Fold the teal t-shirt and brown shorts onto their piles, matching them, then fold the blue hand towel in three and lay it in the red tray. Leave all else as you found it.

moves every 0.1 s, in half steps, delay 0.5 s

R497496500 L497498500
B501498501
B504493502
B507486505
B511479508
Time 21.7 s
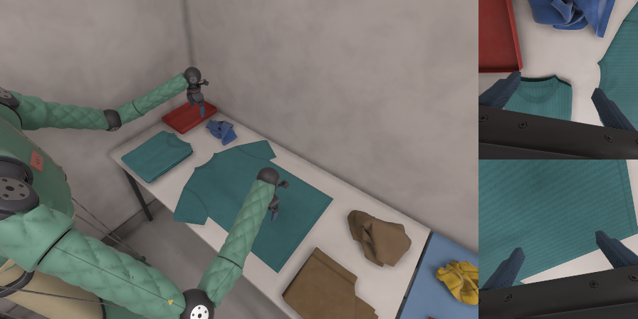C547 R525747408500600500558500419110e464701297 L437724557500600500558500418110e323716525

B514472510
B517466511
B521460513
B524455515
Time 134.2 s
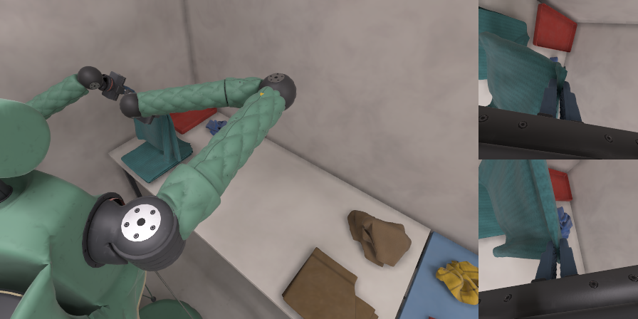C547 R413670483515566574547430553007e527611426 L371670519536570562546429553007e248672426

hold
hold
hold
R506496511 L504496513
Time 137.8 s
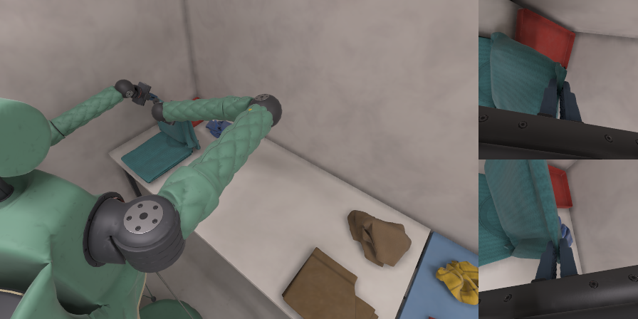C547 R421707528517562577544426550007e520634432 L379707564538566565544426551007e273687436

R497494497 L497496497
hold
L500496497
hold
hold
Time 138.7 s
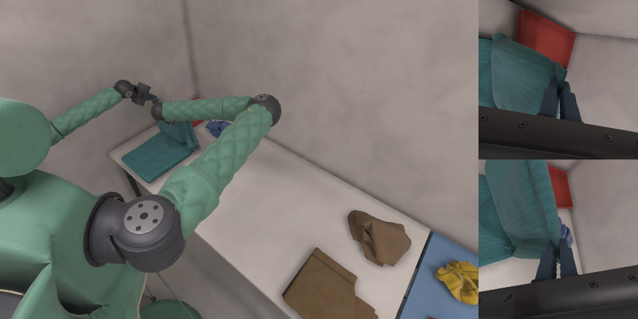C547 R420707529516562577544426551007e519634432 L379707564538567564544426551007e273687435

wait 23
R494498486 L493496487e503496503
R484498476 L484496476
R473498465 L473498465
R467502457 L468502458501500499500
R467510457501500499500 L467508457
R467516460e473520513 L468516461503500497500
R472526462503500497500e469520515 L473526465
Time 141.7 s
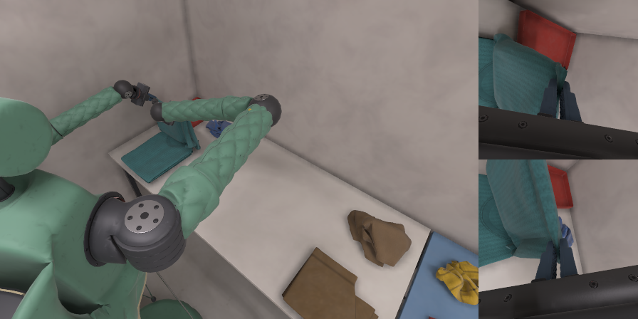C547 R419707527516562577544426551007e519634432 L377707563537567565544426551007e271686435

R477530466 L475532468503498497500
R477534466503500497500 L477534466e481516473
R477536466504500499500 L477534466503500497500e480512475
R477534469504500499500 L478534468
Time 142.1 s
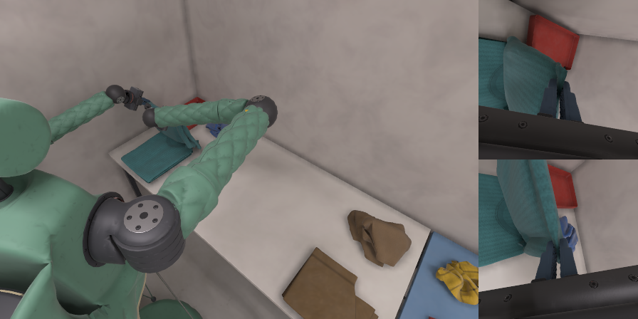C547 R412709519517562577544425550007e516636434 L370709554538565565543425550007e263688429

R475538468503500497500 L475538468503500497500
R477538469503500497500 L478536471504500496500
R478538471503500497500e465530510 L478538471
R480538469504500496500 L478538471504500499500
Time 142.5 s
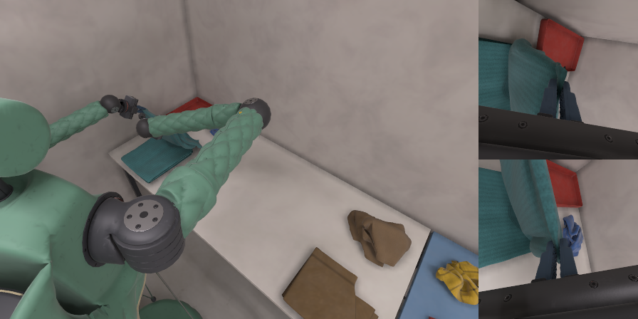C547 R406717512518560578542424549007e511640436 L364717547539564567541423549007e255691421

R478536471 L480538469504500499500
R478538468503500497500 L478538468504500496500
R478536468504500496500 L478534471504500496500
R477536469504500496500 L477536469504498496500e487512473
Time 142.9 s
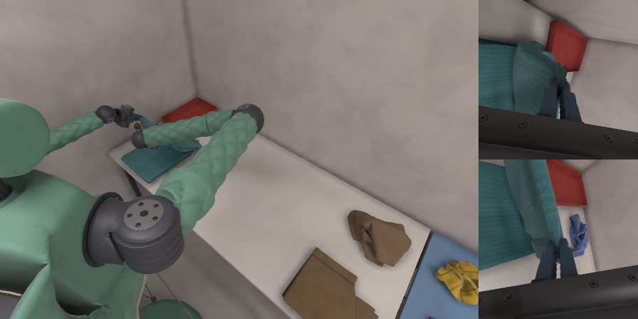C547 R400725506519557580541422547007e506647437 L359725541541561568540421547007e249694413

R477534469504500499500 L477534469e487510476
R483526475504500499500 L483526475504500499500
R490516482e476514505 L490516482
R496506490 L496506490
